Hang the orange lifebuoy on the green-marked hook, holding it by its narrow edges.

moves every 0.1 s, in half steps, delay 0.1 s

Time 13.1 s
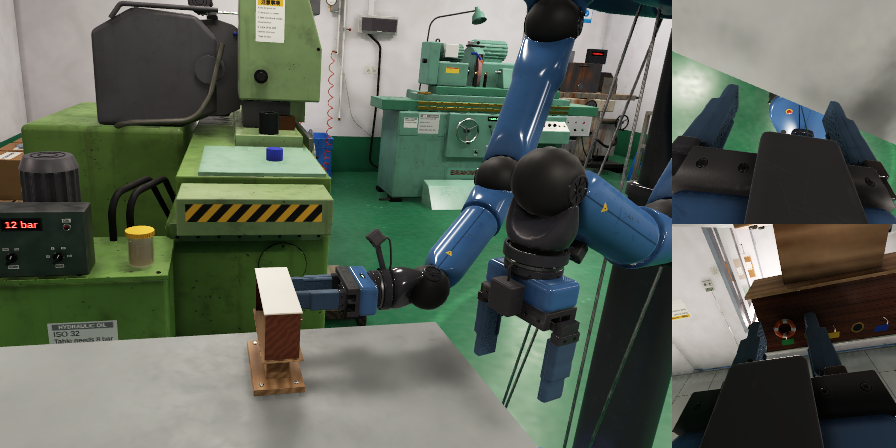C518 R484595444402500479521500402044e584559514 L556591387500600500454500589094e620557429

R543500510
R570498516
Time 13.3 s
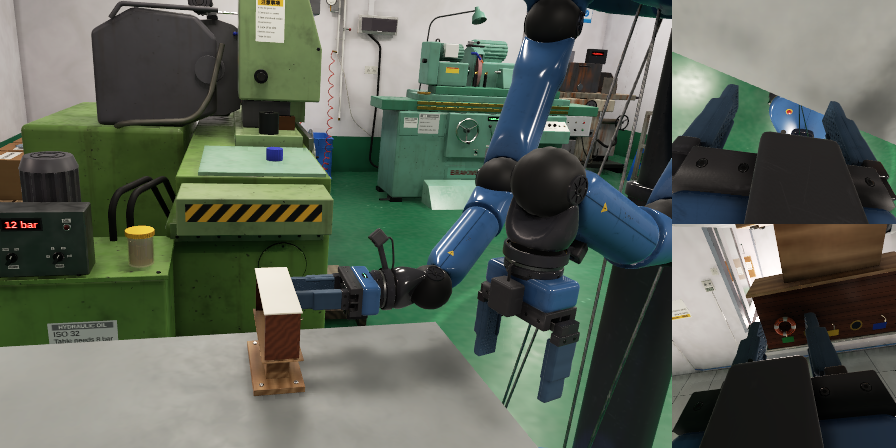C518 R486595445402500479521500402044e586560516 L556591387500600500454500589094e620557429

R582498520 L501498503
R576498518
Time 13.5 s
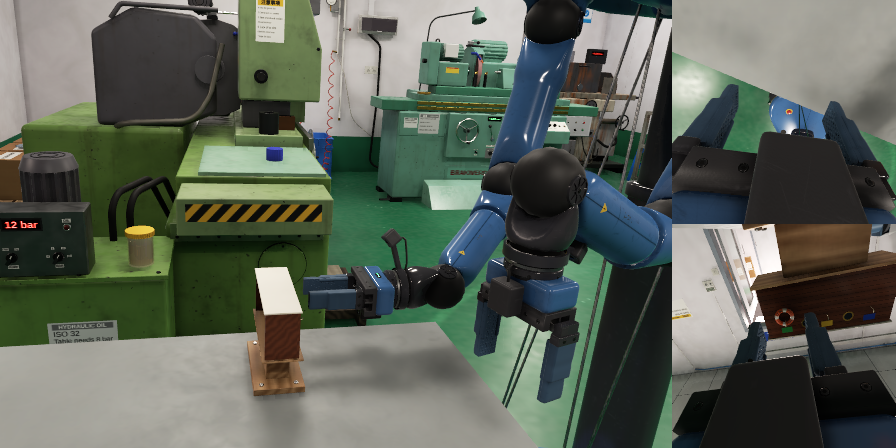C518 R493595446402501479521500402044e592564521 L556591387500600500454500589094e620557429

R553498511
R522500503
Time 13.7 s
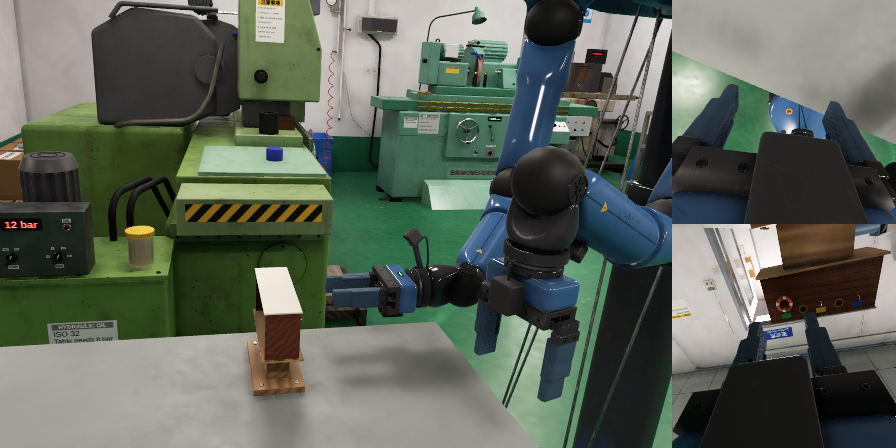C518 R502595449402501479521500402044e597567526 L556590387500600500454500589094e620557429

R502500501
hold
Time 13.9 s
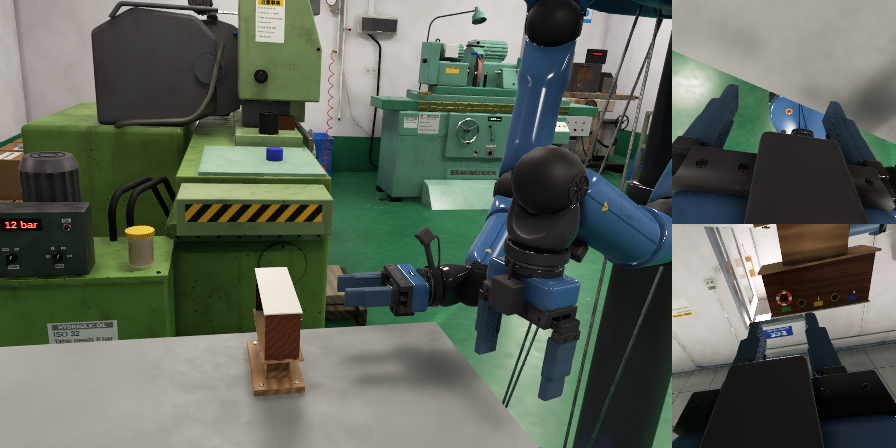C518 R505594449402500479521500402044e599568527 L556590387500600500454500589094e620557429

hold
hold
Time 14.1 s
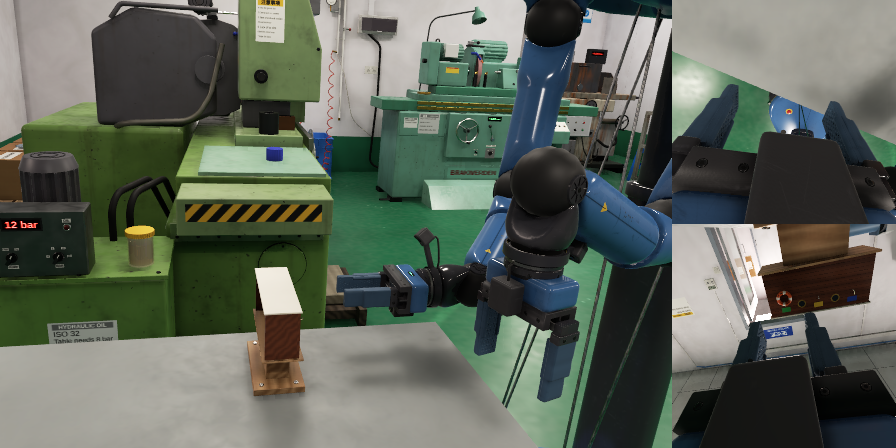C518 R505595449402500479521500402044e599568527 L556591387500600500454500589094e620557429

hold
hold
